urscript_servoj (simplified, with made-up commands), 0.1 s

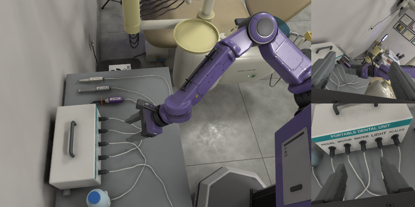R joints 122 24 54 98 56 44 62, 641 -35 160, 71 24 -67, 33 -95 0, 60. L joints 147 96 60 123 125 40 -15, 486 250 410, 65 -76 -7, -66 -61 44, 94. Torso joints 711. Camera 501 264 931, 9 -48 -87, -97 -22 2
right: servoj([2.1339, 0.4129, 0.9375, 1.7174, 0.9687, 0.7726, 1.0878])
right: rq_move(92)
left: servoj([2.5650, 1.6730, 1.0553, 2.1434, 2.1793, 0.6992, -0.2569])
left: rq_move(0)
set_torso([0.711])

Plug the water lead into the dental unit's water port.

right: servoj([2.1435, 0.4184, 0.9380, 1.7263, 0.9812, 0.7780, 1.0776])
left: servoj([2.5646, 1.6717, 1.0549, 2.1424, 2.1789, 0.6987, -0.2563])
